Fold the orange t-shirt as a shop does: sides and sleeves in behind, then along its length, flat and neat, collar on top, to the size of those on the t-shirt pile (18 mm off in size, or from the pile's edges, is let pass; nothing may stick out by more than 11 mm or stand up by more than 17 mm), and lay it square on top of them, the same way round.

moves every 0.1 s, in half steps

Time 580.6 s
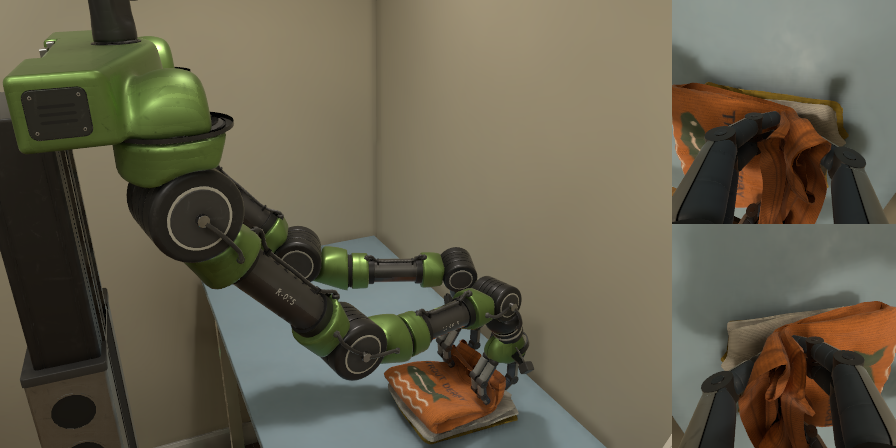C523 R574705500475596490410473465012t500485645i512514646m488514646e498637454 L561705532474596491589527535010t500514645i512487646m488487646e474634529

R502498501503500493500t500493501 L504496502503500493500t500508502
R502498501503500493500t500496500m500504500 L504498502502500492500t500506500i500494500m500495500
R502498501503500493500t500497500i500503500m500503500 L504498502502500492500t500502499i500497500m500497500
R504496502504500491500t500497500i500503500m500503500 L503498503502500490500t500503499i500496500m500496500
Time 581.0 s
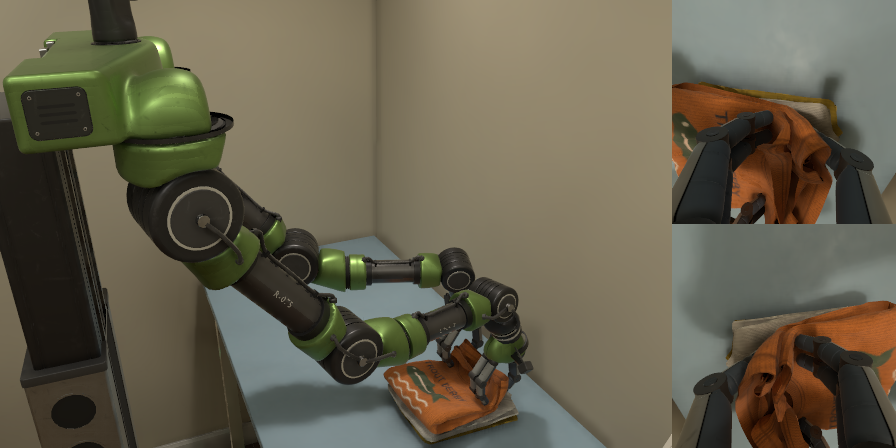C523 R574705500479597492409477465026t500478646i512521647m488521647e496638453 L563705532478597492591523536025t500522646i512479647m488480647e472635529

R503496503504500491500t500497500i500504500m500504500 L503498503504500491500t500503500m500496500
R504496502504500491500t500496500i500505500m500505500 L504496502504500491500t500505500i500495500m500495500
R504496502504500491500 L505496503504500491500
R505496503502500490500t500495500i500505500m500505500 L504496502504500491500t500506500i500494500m500494500
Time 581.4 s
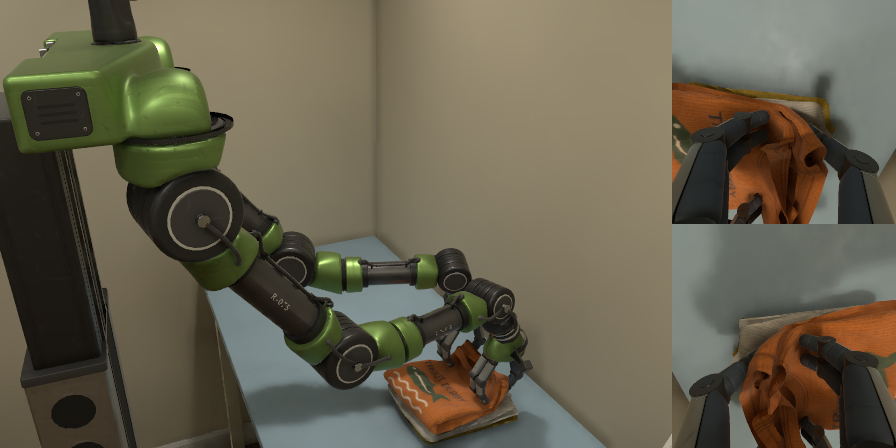C523 R576704501484599494408483464035t500474646i512525647m488525647e494640452 L564705533484598494592517536034t500526646i512475647m488475647e470637529

R505496503502500490500m500503500 L504496502504500491500t500503500i500496500m500496500
R505496503502500490500t500494500i500506500m500506500 L505496503504500491500t500506500i500494500m500494500
R505496503504500491500t500497500i500503500m500503500 L507496503502500490500t500503500i500497500m500497500
R505496503504500491500t500494500i500506500m500506500 L505494503502500490500t500506500i500494500m500494500
